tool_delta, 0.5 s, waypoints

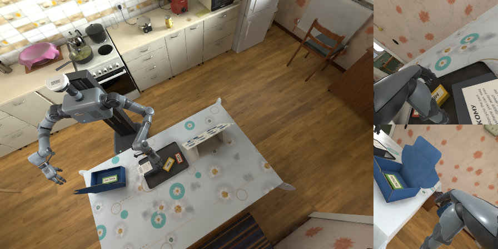R -1063 1236 193, 14 97 -18, 59 -23 -77, 96, tips 17 -13 122, 29 106 123, 6 107 124, -13 40 67. L -327 1285 298, 5 100 -4, -76 6 65, 83, tips 17 3 123, 28 -96 125, 6 -97 124, -13 -40 66. Base. Camera 1403, -6 89 44, 100 7 0

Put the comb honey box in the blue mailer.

R500500500t500500500i500500500m500499500r500500500 L445451560500499475499t500499500i500500500m500501500r500500500 B500500500
